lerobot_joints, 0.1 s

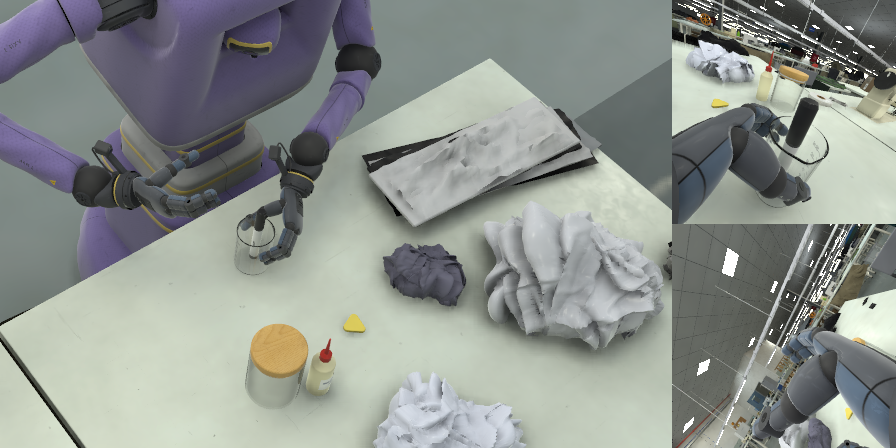R joints -29 71 11 124 56 33 103, 436 -318 282, 29 89 34, 94 -34 8, 83, tips 17 -11 104, 26 92 107, 7 92 107. L joints 42 -1 -64 82 19 -33 80, 472 -205 60, -14 -84 -52, -99 17 0, 66, tips 17 0 106, 26 -81 107, 7 -81 107. Torso joints 277. Camera 1252 -972 1527, -39 49 -78, 65 75 15
{"right_j1.pos": -29.3, "right_j2.pos": 70.9, "right_j3.pos": 10.7, "right_j4.pos": 124.3, "right_j5.pos": 55.6, "right_j6.pos": 32.9, "right_j7.pos": 103.3, "right_grip.pos": 100, "right_thumb_x.pos": 16.7, "right_thumb_y.pos": -10.8, "right_thumb_z.pos": 104.0, "right_index_x.pos": 26.3, "right_index_y.pos": 91.7, "right_index_z.pos": 106.8, "right_middle_x.pos": 7.2, "right_middle_y.pos": 91.7, "right_middle_z.pos": 106.8, "left_j1.pos": 41.9, "left_j2.pos": -1.2, "left_j3.pos": -63.5, "left_j4.pos": 82.1, "left_j5.pos": 19.3, "left_j6.pos": -33.3, "left_j7.pos": 80.4, "left_grip.pos": 79, "left_thumb_x.pos": 17.2, "left_thumb_y.pos": 0.3, "left_thumb_z.pos": 105.7, "left_index_x.pos": 26.3, "left_index_y.pos": -80.9, "left_index_z.pos": 106.6, "left_middle_x.pos": 7.2, "left_middle_y.pos": -80.9, "left_middle_z.pos": 106.6, "t1.pos": 277.0}

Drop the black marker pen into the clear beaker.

{"right_j1.pos": -29.7, "right_j2.pos": 70.9, "right_j3.pos": 11.1, "right_j4.pos": 124.4, "right_j5.pos": 55.5, "right_j6.pos": 33.0, "right_j7.pos": 103.5, "right_grip.pos": 100, "right_thumb_x.pos": 16.7, "right_thumb_y.pos": -11.0, "right_thumb_z.pos": 103.9, "right_index_x.pos": 26.3, "right_index_y.pos": 92.0, "right_index_z.pos": 106.7, "right_middle_x.pos": 7.2, "right_middle_y.pos": 92.0, "right_middle_z.pos": 106.7, "left_j1.pos": 41.9, "left_j2.pos": -1.3, "left_j3.pos": -63.6, "left_j4.pos": 82.0, "left_j5.pos": 19.3, "left_j6.pos": -33.4, "left_j7.pos": 80.4, "left_grip.pos": 85, "left_thumb_x.pos": 17.2, "left_thumb_y.pos": 3.3, "left_thumb_z.pos": 105.7, "left_index_x.pos": 26.3, "left_index_y.pos": -83.9, "left_index_z.pos": 106.6, "left_middle_x.pos": 7.2, "left_middle_y.pos": -83.9, "left_middle_z.pos": 106.6, "t1.pos": 276.9}
